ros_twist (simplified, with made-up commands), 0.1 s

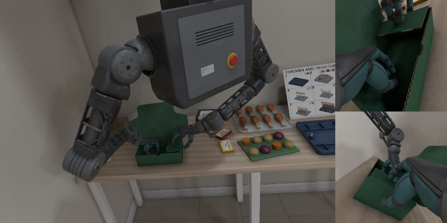R 230 -4 72, 35 39 -85, 57 64 52, 52, tips 15 13 124, 24 81 126, 6 80 125, -10 40 66. L 335 110 16, 0 0 -100, -9 100 0, 16, tips 17 -32 123, 23 -61 124, 6 -64 124, -10 -41 64. Base. Camera -523 441 680, 79 -44 -42, -55 -82 -18

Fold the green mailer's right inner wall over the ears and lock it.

right_twist: {linear: {x: 0.003, y: 0.002, z: -0.039}, angular: {x: -0.38, y: 0.35, z: 0.00}}
right_gripper: {position: 0.053}
right_thumb: {thumb_x: 0.000, thumb_y: 0.000, thumb_z: 0.000}
right_index: {index_x: 0.000, index_y: 0.000, index_z: 0.000}
right_middle: {middle_x: 0.010, middle_y: 0.003, middle_z: 0.005}
right_ring: {ring_x: 0.000, ring_y: 0.000, ring_z: 0.000}
left_twist: {linear: {x: 0.000, y: 0.000, z: 0.000}, angular: {x: 0.00, y: 0.00, z: 0.00}}
left_gripper: {position: 0.021}
left_thumb: {thumb_x: 0.000, thumb_y: 0.000, thumb_z: 0.000}
left_index: {index_x: 0.000, index_y: 0.000, index_z: 0.000}
left_middle: {middle_x: 0.000, middle_y: 0.000, middle_z: 0.000}
left_ring: {ring_x: 0.000, ring_y: 0.000, ring_z: 0.000}
cmd_vel: {linear: {x: 0.000, y: 0.000}, angular: {z: 0.00}}
